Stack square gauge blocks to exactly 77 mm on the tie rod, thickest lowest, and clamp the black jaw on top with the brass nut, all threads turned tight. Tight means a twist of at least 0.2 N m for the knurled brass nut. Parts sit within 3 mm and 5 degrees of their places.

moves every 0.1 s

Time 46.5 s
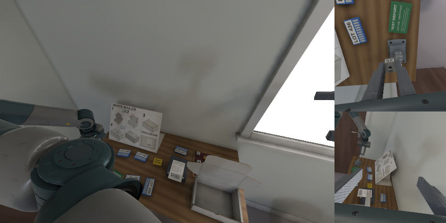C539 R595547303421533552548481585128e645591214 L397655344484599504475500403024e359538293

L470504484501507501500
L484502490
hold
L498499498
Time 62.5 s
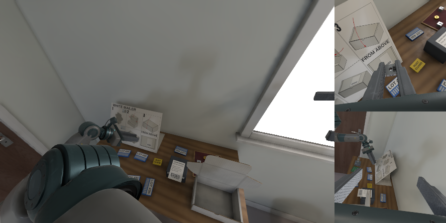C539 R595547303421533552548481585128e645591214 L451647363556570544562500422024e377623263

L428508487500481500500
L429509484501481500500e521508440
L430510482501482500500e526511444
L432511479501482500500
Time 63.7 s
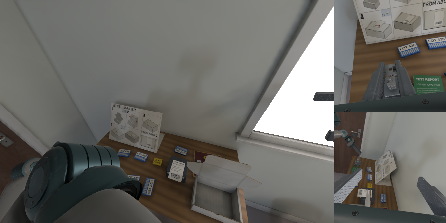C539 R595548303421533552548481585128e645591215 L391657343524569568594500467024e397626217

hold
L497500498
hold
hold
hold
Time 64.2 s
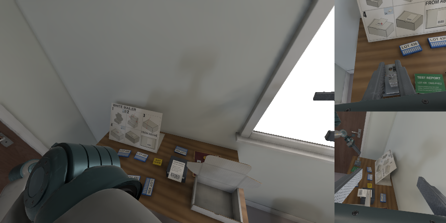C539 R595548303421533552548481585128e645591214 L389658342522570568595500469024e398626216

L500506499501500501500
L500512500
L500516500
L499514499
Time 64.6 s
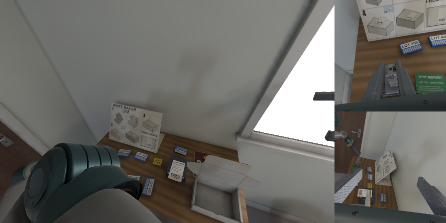C539 R595548303421533552548481585128e645591215 L389661343522569569595501469024e400627216

L499511499
L499510499
L499510499
L499512499
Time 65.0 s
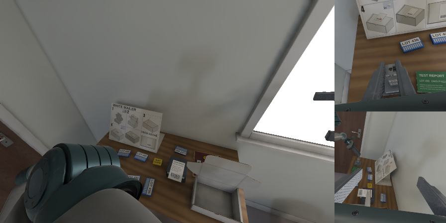C539 R595548303421533552548481585128e645591215 L389664342522569569595501469024e401629216

L500515499
L500516500
L500515499
L500511499
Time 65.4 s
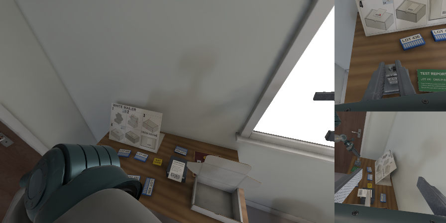C539 R595548303421533552548481585128e645591215 L389670343521569569595501469024e403631217

L500506499
L500503499
hold
hold
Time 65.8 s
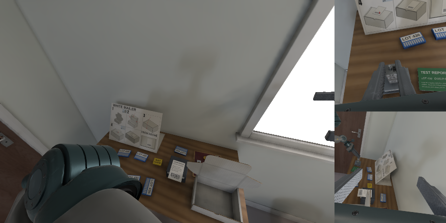C539 R595548303421533552548481585128e645591215 L389672342521569569595501469024e404631217

hold
L500500499500500500519
hold
hold
hold
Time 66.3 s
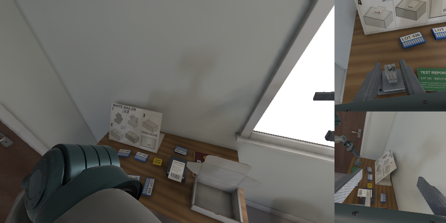C539 R595548303421533552548481585128e645591215 L389672342521569569595501469043e404631217

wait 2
L499494500
L499486500e496498501
L500477500
L502473499500501500500
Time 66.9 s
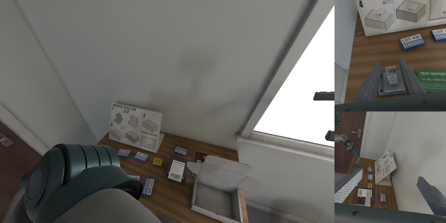C539 R595548303421533552548481585128e645591215 L389669343521569569595501469043e403630217

L510475500499507500500
L525482503498515500500
L543490507497525501500
L559495509496533502500
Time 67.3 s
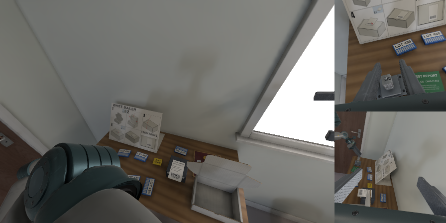C539 R595548303421533552548481585128e645591215 L396662344530571564590501457043e396626219

L568497510496539503500
L572498509495542504500e461490557
L572499508495543505500e462491567
L572499507495543506500e465492577
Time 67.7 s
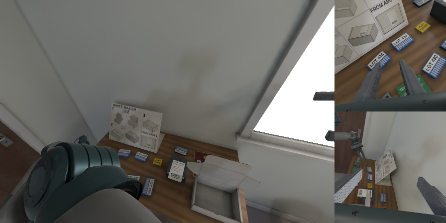C539 R595548303421533552548481585128e645591215 L417661347549575544566501425043e384623236

L571499507496543507500e470491585
L570499507497543508500
L569499507498542508500
L567499506499542509500
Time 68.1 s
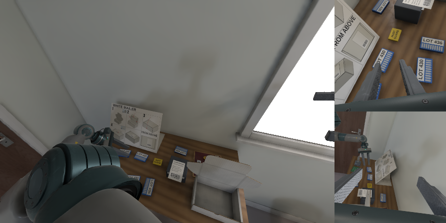C539 R595548303421533552549481585128e645591214 L444662350557582510516501401043e375620265

L567499506500542509500
L566499507501542508500
L562499507502540507500
L556499507503537506500
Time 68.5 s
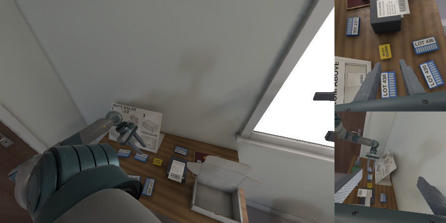C539 R595548303421533552549481585128e645591214 L466662352546587484467500406043e377614302

L551499506503533506500
L544499506503529504500e533473577
L538498505503524503500e531471566
L533498505503521502500e532480553
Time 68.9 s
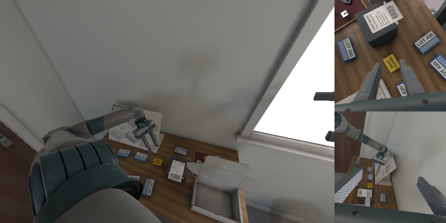C539 R595548303421533552549481585128e645591213 L482662355532590472435500424043e387604329

L531498504503520502500
L533499504503521501500
L537500504503523501500
L540501503503524501500
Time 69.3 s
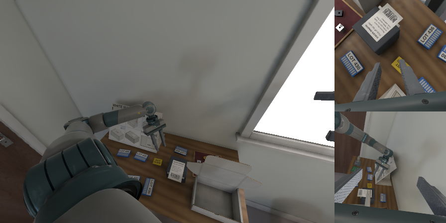C539 R595547302421533552548481585128e645591214 L493662356522592468419500442043e400605342

L545502502504527501500
L553503500505533501500
L561505496505538501500e588524526
L566507492505541501500e590509529
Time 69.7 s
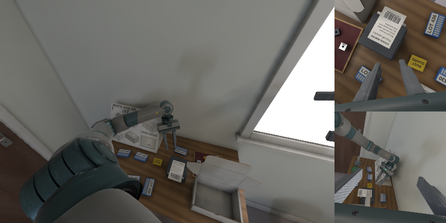C539 R595547302421533552548481585128e645591213 L509664357509594466403500475043e424615351

L566509488504541501500e587493530
L564511485503541500500e583483528
L562513482502541499500e582478524
L560515478501542499500e583477518
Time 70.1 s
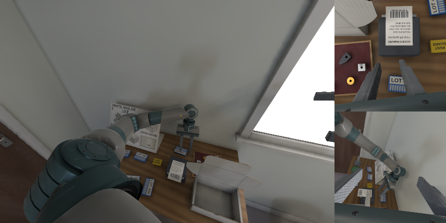C539 R595548302421533552548481585128e644591213 L531668353492595469403499523043e452611360

L559516475500542500500e585480509
L557517473499541500500e586488498
L555518471498540501500e586489490
L551518470498538502500e583492483
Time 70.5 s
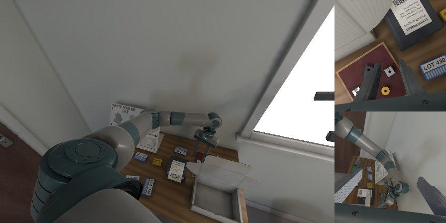C539 R594548302421533552548481585128e644591213 L551674344478594475425500566043e480606362

L543516473498534503500
L532512479499526502500
L520508486499517501500e537495487
hold
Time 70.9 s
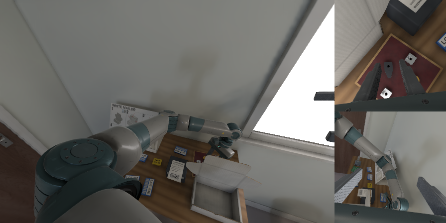C539 R594548302421533552548481585128e644591214 L562679337467593482450499586043e500604356

hold
hold
hold
L499499499
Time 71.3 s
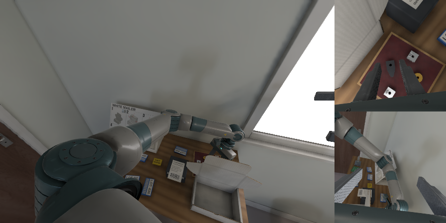C539 R594547302421533552548481585128e644591213 L564679336467593483453500589043e502603356

hold
L498505498
L496512498
L494521497
L494527497
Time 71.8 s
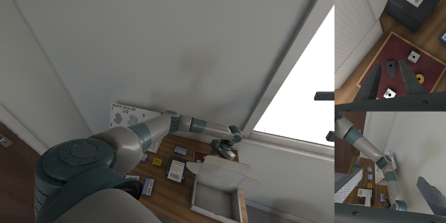C539 R594547302421533552548481585128e644591213 L564682336467593483453500588043e502605355

L494527496
L495522497
L497514498
L498509499
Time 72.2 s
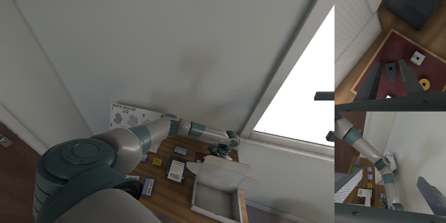C539 R594548302421533552548481585128e644591213 L562691335467593483453500588043e501608353

hold
hold
hold
L499499499500500500460
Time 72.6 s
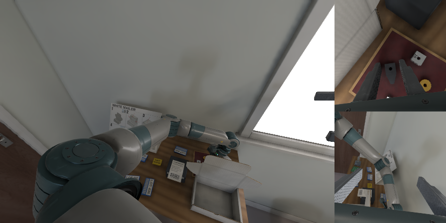C539 R594547302421533552548481585128e644591213 L562692335467593483453500588043e502609353

L499499499500500500460
L499499499500500500472
L499499500
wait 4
L499490499
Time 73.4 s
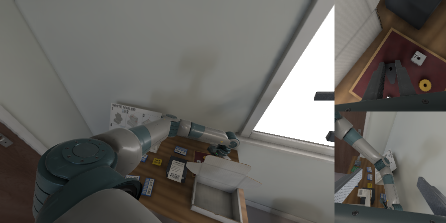C539 R594547302421533552548481585128e644591213 L562692335467593483453500588024e502609353

L497481500500499500500
L492470502500493500500
L483465505500485501500
L470460509499474501500
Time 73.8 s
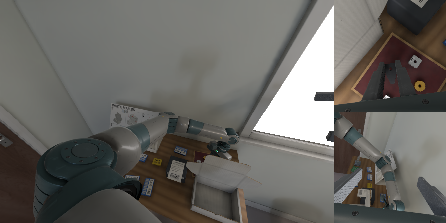C539 R594548302421533552548481585128e644591214 L560685336468593481448499585024e498606356

L458458513499466500500
L450457517499461500500
L446458518499459500500
L446459519499458500500
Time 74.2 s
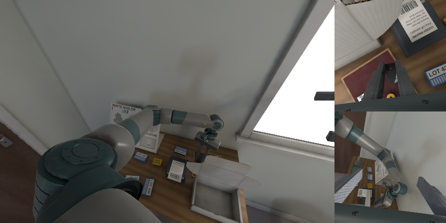C539 R594547302421533552548481585128e644591213 L546671340479593470418500557024e475601365

L446460520499457500500
L447460521500457500500
L446461521500457501500
L445463521500457501500
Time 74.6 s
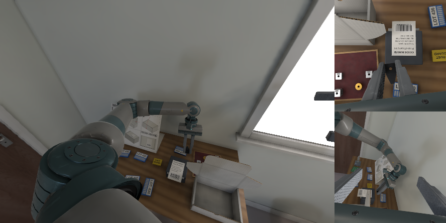C539 R595547302421533552548481585128e644591213 L528657348497593464400500510024e445593368

L444464520501457500500
L442467519501457500500
L440468518501457500500
L438472516501457501500
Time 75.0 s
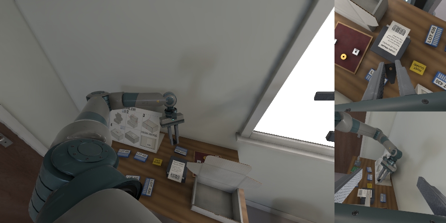C539 R595547302421533552548481585128e645591213 L509646355514594468408500460024e415579362

L436476514501457501500
L434481510501458501500
L433486507501458501500
L431492503501458501500
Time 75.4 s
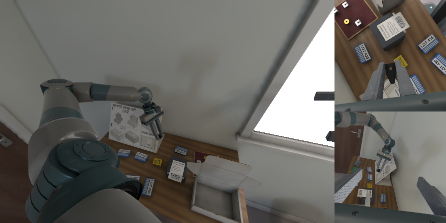C539 R595547302421533552548481585128e645591213 L487640359527594480439500421024e389558348

L430497499500458501500
L430504495500459501500e465436446
L430509491500459501500e472444447
L432516487500460501500e479454452
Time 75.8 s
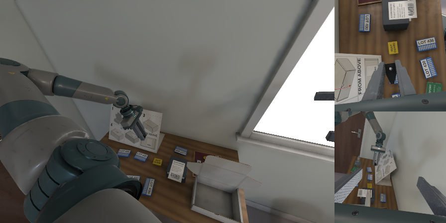C539 R595547302421533552548481585128e645591214 L467640359532594492477500403024e376535329

L433520484500460501500e485461458
L434522481500461501500e488470462
L434522480500461501500e486480462
L434520479500462501500e482492457
